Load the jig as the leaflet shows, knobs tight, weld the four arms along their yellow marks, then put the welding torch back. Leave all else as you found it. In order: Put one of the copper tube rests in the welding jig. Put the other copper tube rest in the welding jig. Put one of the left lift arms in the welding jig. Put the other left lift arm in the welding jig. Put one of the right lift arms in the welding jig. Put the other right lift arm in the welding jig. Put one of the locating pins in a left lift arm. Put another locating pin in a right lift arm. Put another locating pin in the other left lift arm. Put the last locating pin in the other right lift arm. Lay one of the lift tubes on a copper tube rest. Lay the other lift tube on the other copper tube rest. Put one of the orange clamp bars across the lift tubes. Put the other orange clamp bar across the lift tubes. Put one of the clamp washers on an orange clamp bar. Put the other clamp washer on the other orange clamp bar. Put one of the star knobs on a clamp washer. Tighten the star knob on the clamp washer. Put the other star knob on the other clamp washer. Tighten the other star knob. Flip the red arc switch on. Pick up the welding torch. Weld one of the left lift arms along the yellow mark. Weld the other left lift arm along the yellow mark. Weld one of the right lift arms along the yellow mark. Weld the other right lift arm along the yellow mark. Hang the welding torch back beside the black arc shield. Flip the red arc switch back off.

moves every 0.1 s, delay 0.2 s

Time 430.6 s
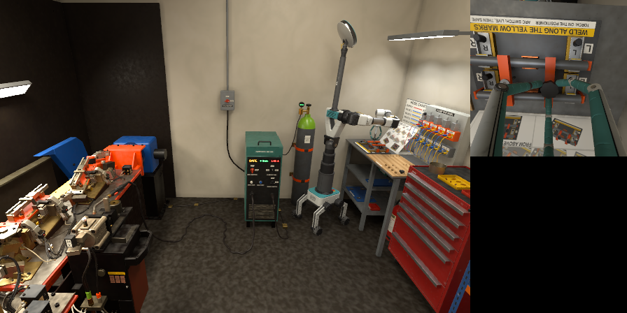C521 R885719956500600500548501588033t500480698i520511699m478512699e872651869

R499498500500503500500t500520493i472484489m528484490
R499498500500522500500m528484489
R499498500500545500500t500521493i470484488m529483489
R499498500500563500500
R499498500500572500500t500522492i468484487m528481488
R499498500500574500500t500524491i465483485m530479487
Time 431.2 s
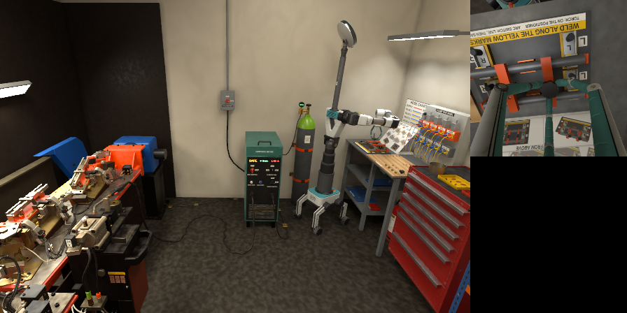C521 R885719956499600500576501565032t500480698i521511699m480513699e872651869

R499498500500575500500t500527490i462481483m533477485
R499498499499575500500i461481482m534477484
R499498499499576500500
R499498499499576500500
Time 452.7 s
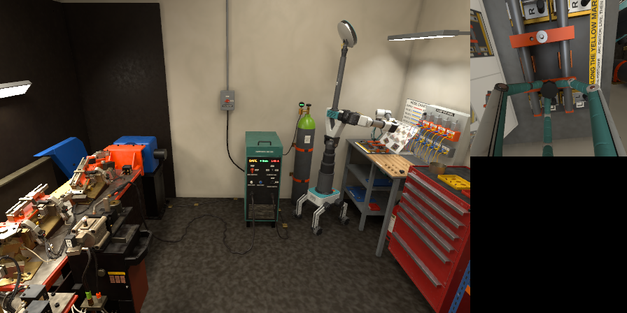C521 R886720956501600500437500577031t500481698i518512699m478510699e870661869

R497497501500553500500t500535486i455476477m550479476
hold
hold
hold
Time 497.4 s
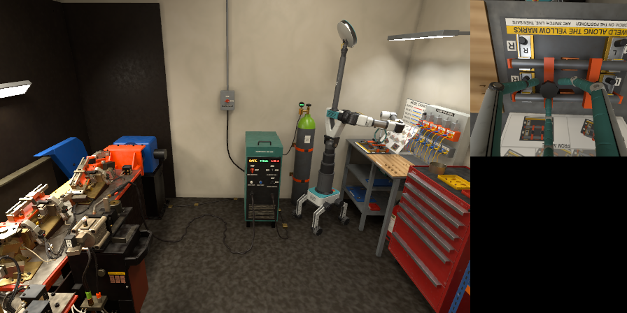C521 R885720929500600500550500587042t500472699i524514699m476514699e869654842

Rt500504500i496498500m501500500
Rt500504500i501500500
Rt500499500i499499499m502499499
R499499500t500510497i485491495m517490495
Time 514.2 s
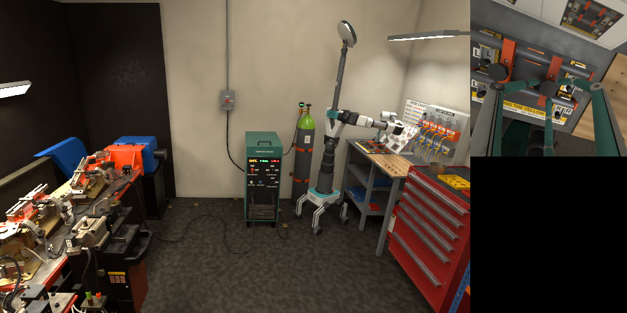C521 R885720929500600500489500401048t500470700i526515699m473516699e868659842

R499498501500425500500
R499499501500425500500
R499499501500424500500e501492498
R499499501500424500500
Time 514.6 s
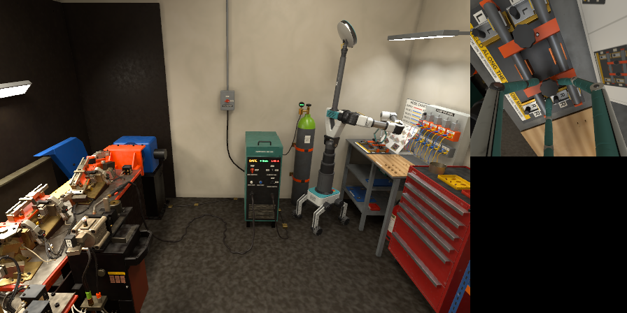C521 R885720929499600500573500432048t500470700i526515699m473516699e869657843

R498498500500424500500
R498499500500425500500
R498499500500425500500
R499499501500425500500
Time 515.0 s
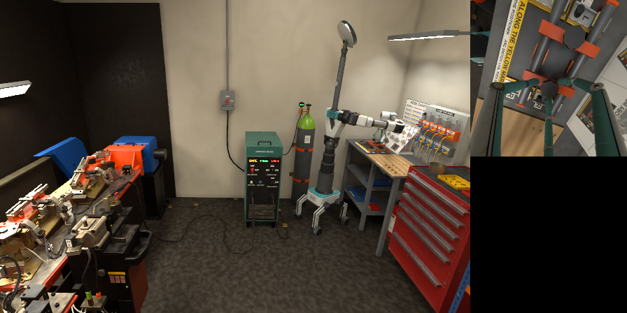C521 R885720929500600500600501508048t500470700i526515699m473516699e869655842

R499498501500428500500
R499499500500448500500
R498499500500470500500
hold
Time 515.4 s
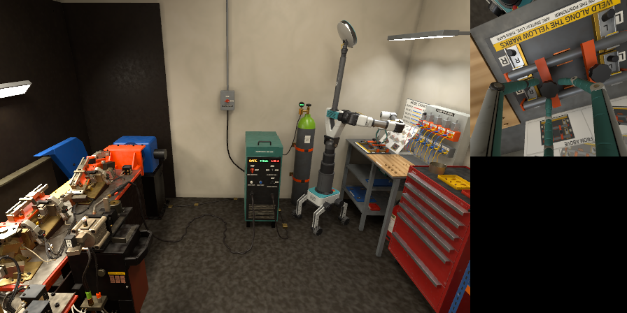C521 R885720929500600500570500571048t500470700i526515699m473516699e869654842

hold
hold
hold
Rt500506500i496498500m504497500
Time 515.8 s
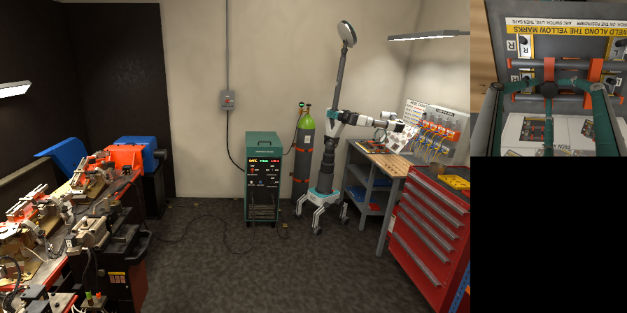C521 R885720929500600500549500587048t500470700i526515699m473516699e869654842

hold
Rt500506499i496498500m504498500
Rt500506500i496498500m504498500
Rm501500500
Rt500505498i493496498m508496498
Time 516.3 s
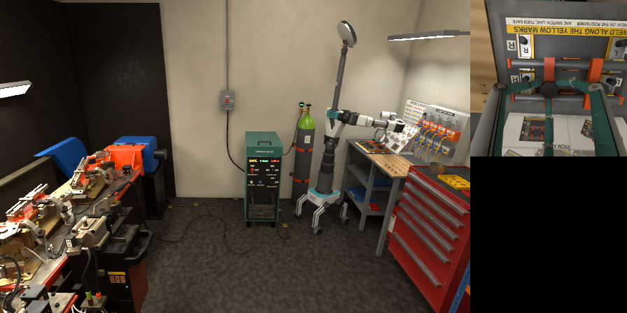C521 R885720929500600500549500587037t500477699i522513699m477513700e869654842

Rt500518493i476486491m525485491
Rt500531487i461477481m541476481
Rt500535485i456475477m545473476
hold
R499498501500511500500i458475478
R499498501500530500500t500533486
R499498501500548500500
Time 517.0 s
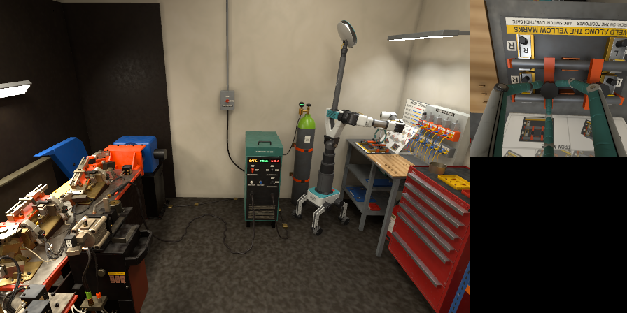C521 R885720929500600500549500587032t500480698i519512699m479513699e869654842

R499498501500560500500
R499498500500564500500i456476477m543472477
R499498500500566500500
R499498500500566500500
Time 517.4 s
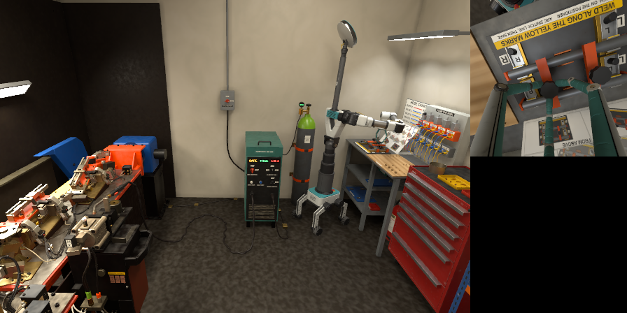C521 R885720929500600500580500560032t500480698i520511699m480514699e869654842

R499498500500566500500i455477477m542471477
R499498499500555500500
R499498499500536500500
Ri454478477m541470478
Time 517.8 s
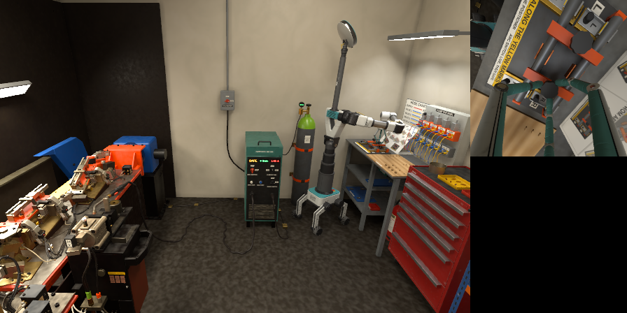C521 R885720930500600500599500484032t500480698i520510699m480514699e869656842

hold
hold
hold
R498498498499523500500
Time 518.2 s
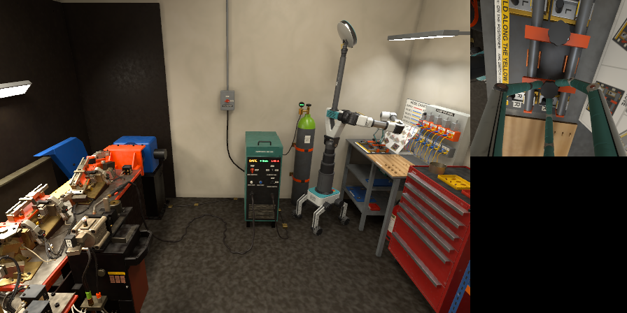C521 R885720930500600501593501462032t500480698i520511699m480513699e869657842

R498498498499546500500
R498498498499565500500e499502498
R498498498500572500500
R498497498500574500500i454479477m541470478
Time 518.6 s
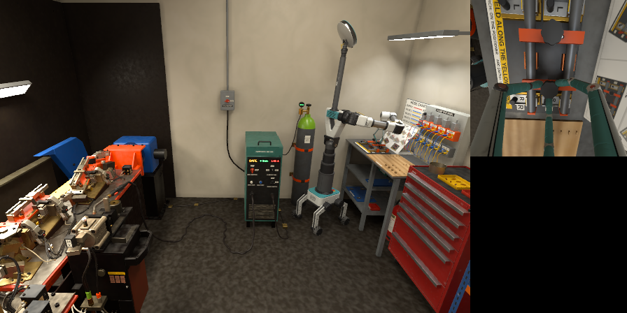C521 R885720930500600500584500445032t500480698i520511699m480513699e869657842

R498498498500571500500
R497498498500553501500
hold
hold
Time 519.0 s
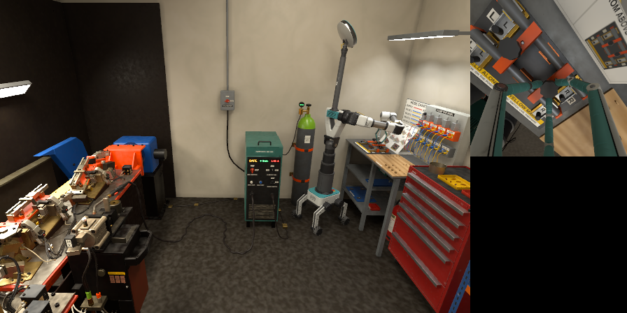C521 R885720930500600501521500402032t500479698i520510699m480512699e868658842

Ri454481477m540471478
hold
hold
R496497499500523500500
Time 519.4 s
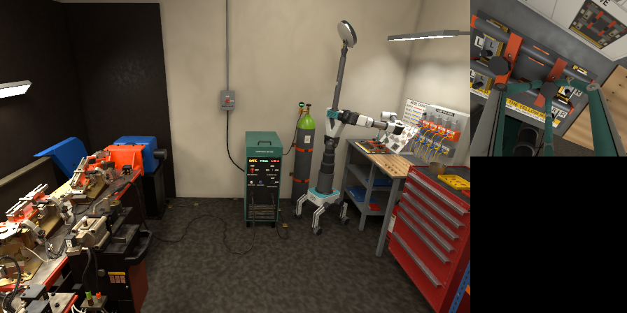C521 R886721930500600501494501400032t500479698i520510698m480511699e868659842

R496497499500545500500
R496497499500565500500
R496497499500572500500
R496497499500574501500
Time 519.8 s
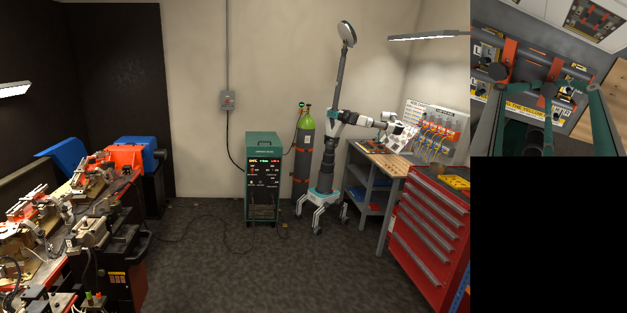C521 R886721929500600501467501406032t500479698i519511698m479511699e868659842

R496497500500571501500i456480478m542473478
R496497500500552500500
R496497500499530500500
hold
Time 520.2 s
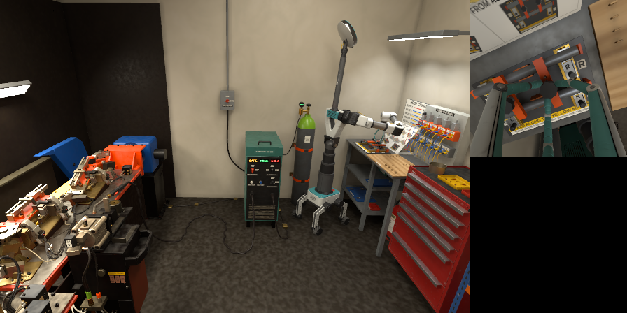C521 R886721929500600501414501449032t500479698i518510698m478511699e868661842

R496497501
hold
hold
R496497500500523500500e500499498
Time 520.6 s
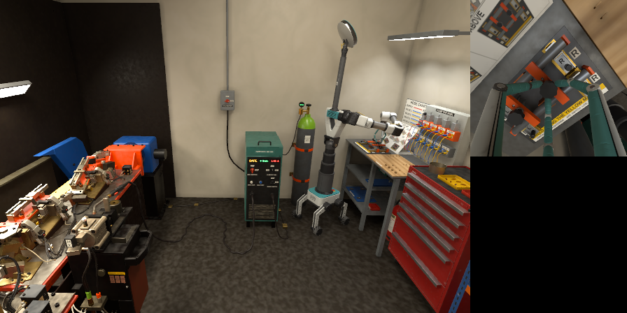C521 R886721929500600500404500473031t500479698i519510698m479511699e868662843

R496497500500546500500e500500499
R496497500500565500500
R496497501500572500500
R496497501500575500500
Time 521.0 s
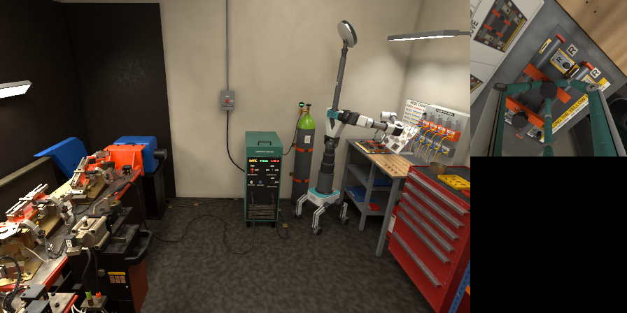C521 R886721929500600500400500500031t500479698i519510698m479511699e868662843

R496497500500572500500m540470478
R497497500500553500500
R496497500500531500500i452487478m537466478
Ri451492478m535461477
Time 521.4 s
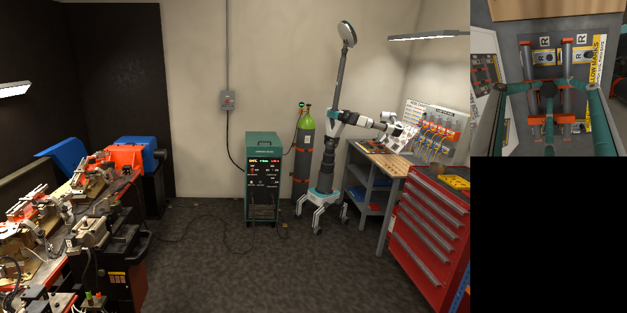C521 R886721929501600500430501571031t500479698i522505698m483516699e868664844

Ri451495479m534458477
Ri451496479m533456477
Ri451498479m532455476
R497497502500510500500i451499479m532454476
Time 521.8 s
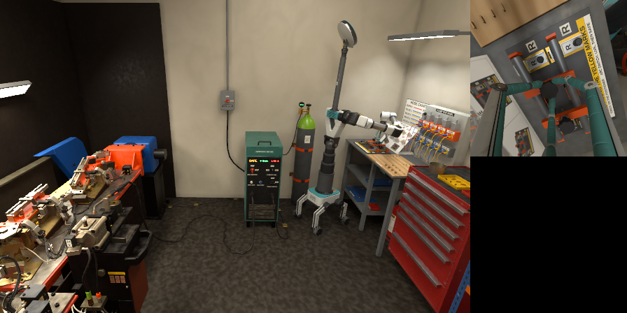C521 R885721929501600500443501582031t500480698i521502698m484518699e867664844

R497497502500526500500t501534487i451500480m531453476
R497497502500542500500t501534487i451502480m530451476
R498497502500552500500t501534487i451505480m529449475
R499497503501547500500t501534486i453510481m528446475
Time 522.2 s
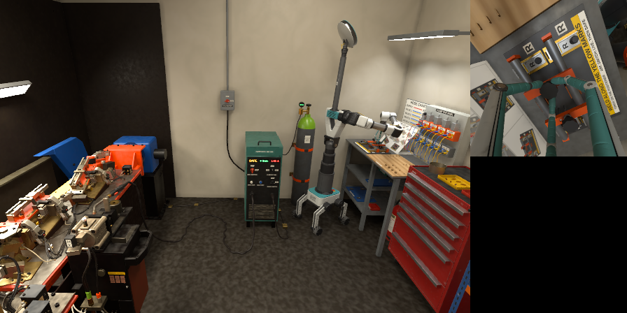C521 R885721928500600499461501592030t500480698i518499697m485521698e867665844

R500496503501532500500
Rt501532487i454514483
Rt501531487i456516484
Rt501531487
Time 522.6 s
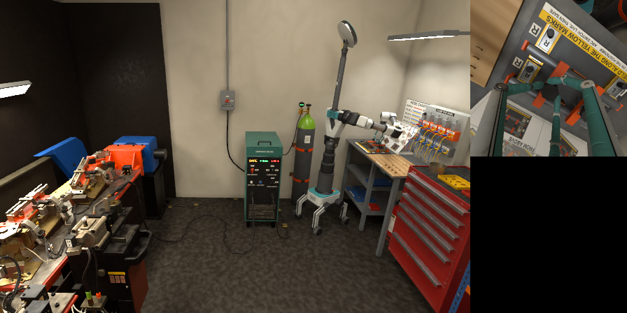C521 R885721928500600499500501600028t500483697i515493695m494527696e867667844

Rt502531487
R500495504t501524491i466510489m515453485
Rt500508498i491501498m506484497
Rt500499500i501500500m500501500
Rt500499500i501501500m499501500
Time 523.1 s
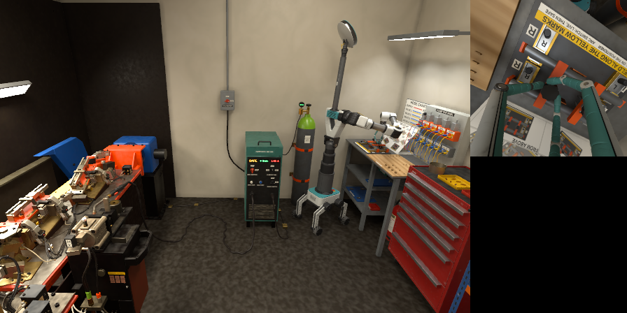C521 R885721928500600500502500600029t500482697i516492696m494527697e867667844

Ri500503500m498501500
Rt500500499i500504500m497501500
Rt500496500i504509501m493500501
Rt500491501i511514502m487494502
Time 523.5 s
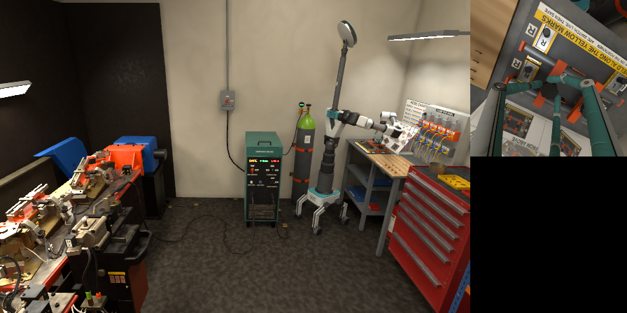C521 R885720929500600500502500600035t500478697i520492696m492528697e867666844

Rt500489502i512517503m487491502
Rt500495501i504517502m490492501
Rt500501501i498509501m494495501
Ri496503501m497497501
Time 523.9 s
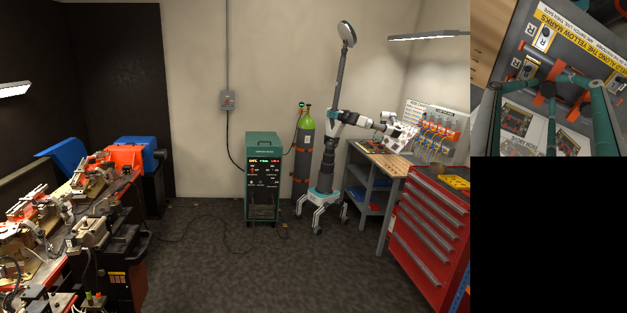C521 R885720929500600500502500600050t500467699i531512699m478519699e867666844

Rm498498500
Rm499499500
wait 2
R495478499i499500500m500499500
R492458498500499500500t500510498i487493497m511493497e505476499
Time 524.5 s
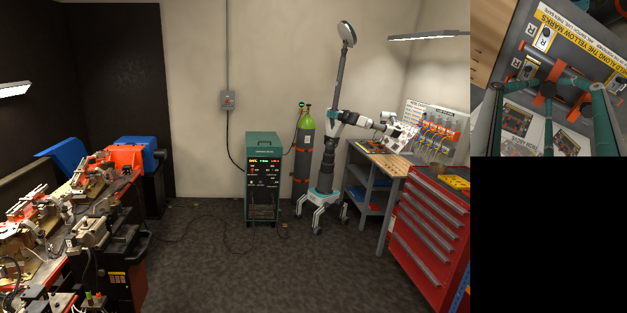C521 R885720929500600500502500600048t500470699i527515700m474516699e867666844

R487440494500493500500t500502500i497499500m502499500e507457493
R482436489500486500500t500506499i492496498m507496499e506443487
R478437484499479500500t500498501i504502501m497502502e502439479
R476440480499476500500m498501501e498439476
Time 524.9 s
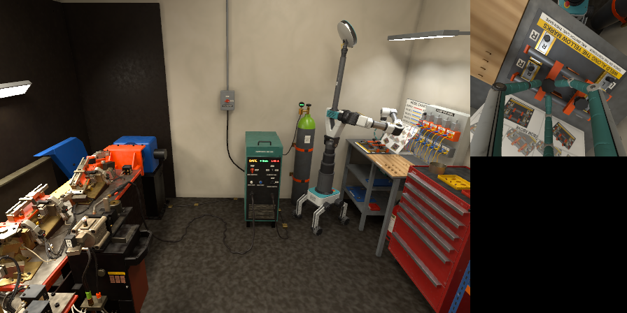C521 R882706928500600500496500600035t500475699i520511699m479512699e869656843

R470449475500475500500t500497501e492444470
R464459469500475501500e487454463
R458469463500478501500
R455476461500482501500
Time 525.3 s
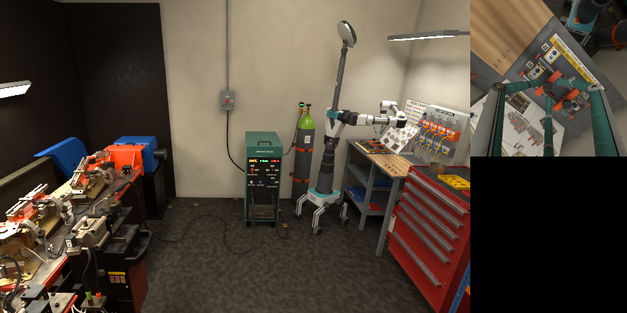C521 R874689920501600500470500595039t500474700i523513699m478513700e867637834

R466485471499488501500
R480492484
hold
hold
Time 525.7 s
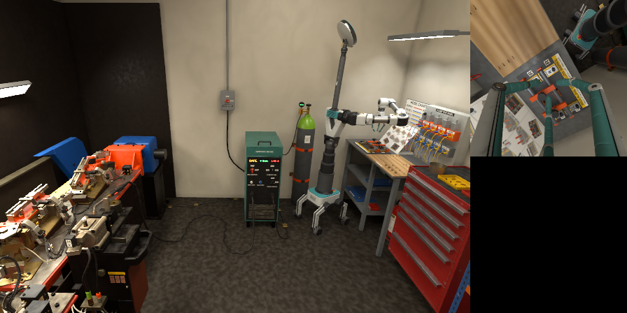C521 R863683910501600500455500589039t500474700i523513699m478513700e863633825

hold
R498498501500500500500
B498496501
B493488502
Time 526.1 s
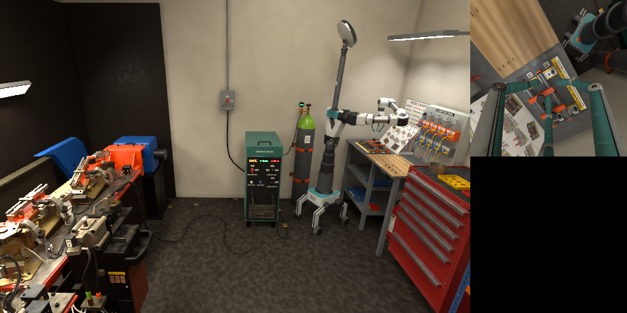C521 R862683909500600500454500589039t500474700i523513699m478513700e863633825

B487479504
B481470505
R500500495 B477462506
B472455508
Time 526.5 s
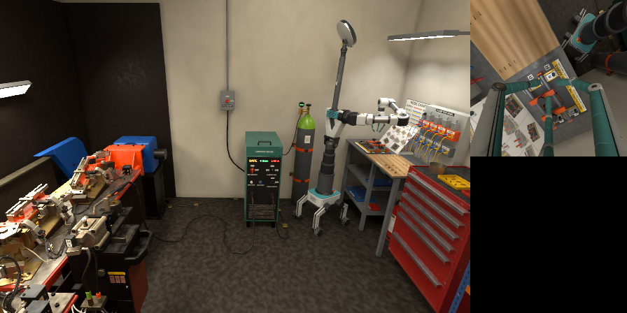C521 R861682905500600499453501588039t500474700i523513699m478513700e863633820

B469450509
B466446509
B464443510
B462440510
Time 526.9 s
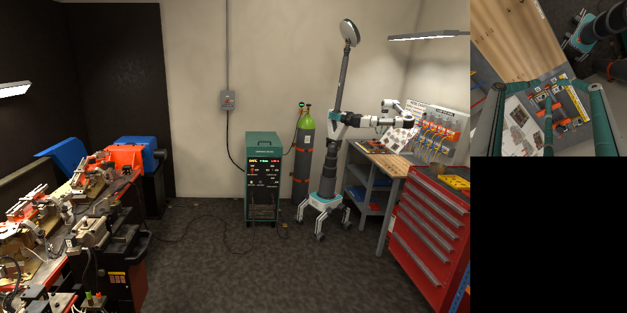C521 R860683884500600500451500587039t500474700i523513699m478513700e863633801

B461439510
B462439510
B463441510
B465444510
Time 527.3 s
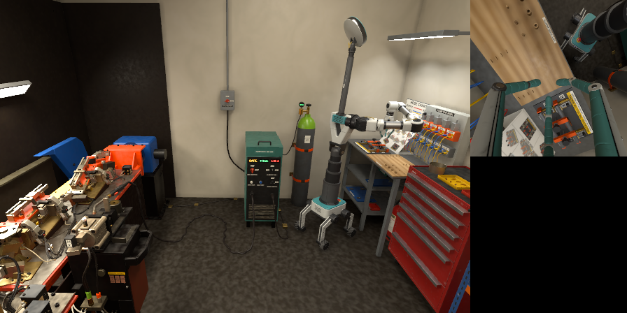C521 R858683854500600500449500586039t500474700i523513699m478513700e864633769

B468449509
B471454508
B475460507
B479467506
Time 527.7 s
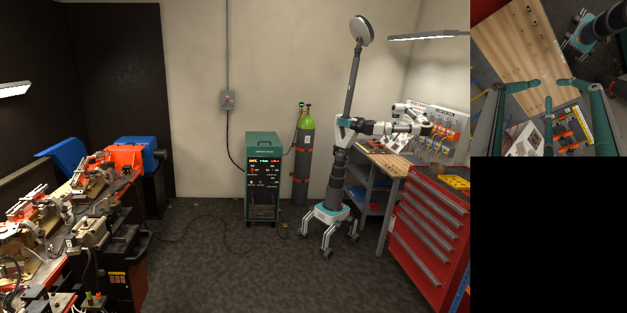C521 R857683832500600500446500584039t500474700i523513699m478513700e866633748

B485475504
B490484502
hold
B495498503
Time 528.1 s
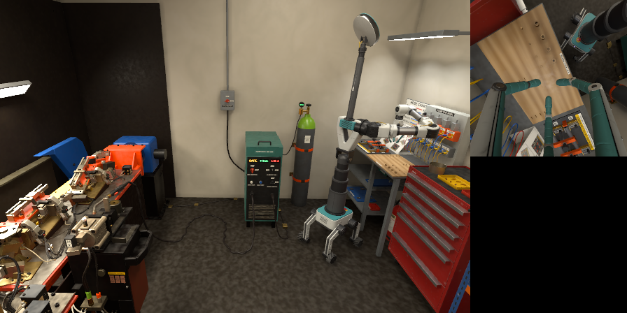C521 R857683820500600500445500584039t500474700i523513699m478513700e867633738

B490499507
B482496513
B474494519
B465492525
